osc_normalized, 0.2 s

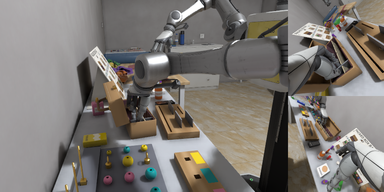R 423 -392 204, 0 0 -100, 82 57 0, 104, tips 9 -10 133, 25 112 135, 7 113 135, -11 113 131. L 633 79 59, 17 -3 -98, -11 99 -5, 7, tips 17 -39 135, 26 -62 135, 7 -62 135, -11 -44 71. Base. Camera 698 730 354, -13 -94 -31, -99 15 -3

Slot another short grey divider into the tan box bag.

[0.000, 0.000, 0.000, 0.000, 0.000, 0.000, -1.00, 0.000, 0.000, 0.000, 0.000, 0.000, 0.000, 0.000, 0.000, 0.000, 0.000, 0.000, 0.000, -0.013, -0.006, 0.130, 0.001, 0.003, -0.056, 0.73, -0.009, 0.033, 0.000, -0.003, -0.030, 0.000, 0.000, -0.029, 0.000, 0.000, 0.000, 0.000, 0.000, 0.000, 0.000]
